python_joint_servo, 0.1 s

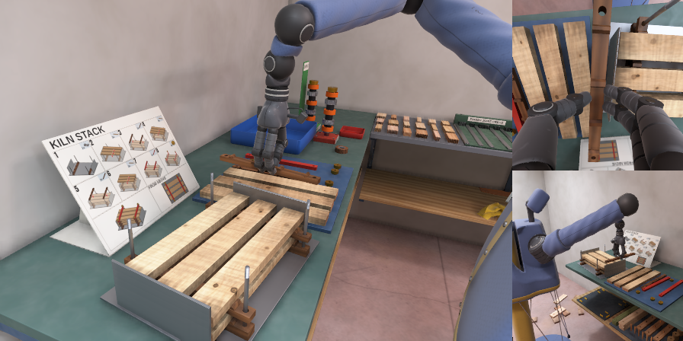R joints 123 30 -114 115 -71 22 74, 681 -103 1026, 0 2 -100, -14 99 2, 18, tips 0 -22 176, 15 19 177, -15 19 178. Torso joints 623. Base. Camera 193 617 1372, 55 -74 -39, -79 -61 5
arm.servo_j([2.144, 0.531, -1.995, 2.009, -1.240, 0.387, 1.298])
arm.gripper.move(0.018)
arm.move_thumb(0.000, -0.022, 0.176)
arm.move_index(0.015, 0.019, 0.177)
arm.move_middle(-0.015, 0.019, 0.178)
torso.move(0.623)
base.move(0.000, 0.000, 0.000)

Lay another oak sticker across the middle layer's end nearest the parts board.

arm.servo_j([2.149, 0.477, -1.946, 2.028, -1.232, 0.418, 1.378])
arm.gripper.move(0.003)
arm.move_thumb(0.000, -0.001, 0.167)
arm.move_index(0.015, 0.004, 0.171)
arm.move_middle(-0.015, 0.003, 0.171)
torso.move(0.622)
